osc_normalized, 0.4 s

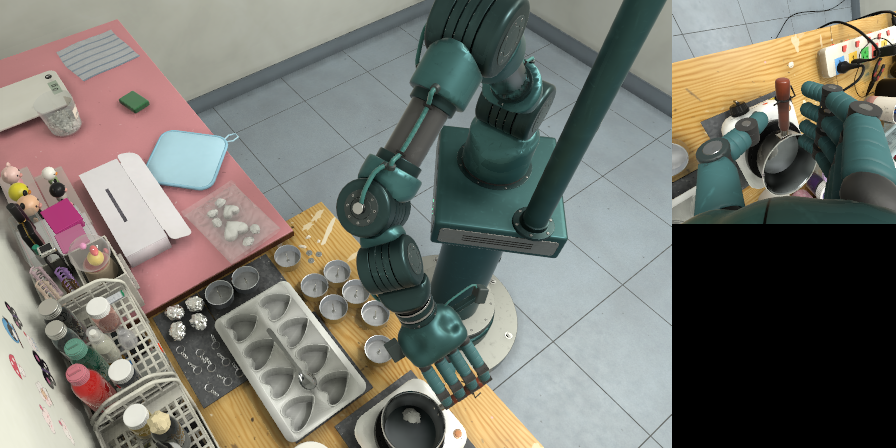R 113 587 130, -52 27 -81, -40 76 51, 34, tips 0 -27 144, 35 25 147, 12 25 147, -12 25 147, -35 24 147. Camera 253 925 960, 10 -59 -80, -99 -16 0

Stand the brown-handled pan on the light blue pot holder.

[-0.074, 0.036, -0.121, 0.000, 0.000, 0.000, 0.47, 0.000, 0.000, 0.000, 0.000, 0.000, 0.000, 0.000, 0.000, 0.000, 0.000, 0.000, 0.000, 0.000, 0.000, 0.000]
